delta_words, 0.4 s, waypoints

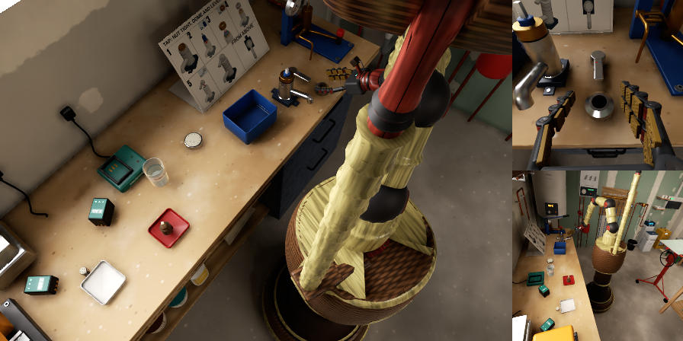R 240 1091 962, -65 58 49, 60 0 80, 77. Base. Camera 2048, -2 88 47, 100 2 0

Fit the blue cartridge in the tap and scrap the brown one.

R right 1 down 24 away 1 tipaway 0 close 40 B500500500
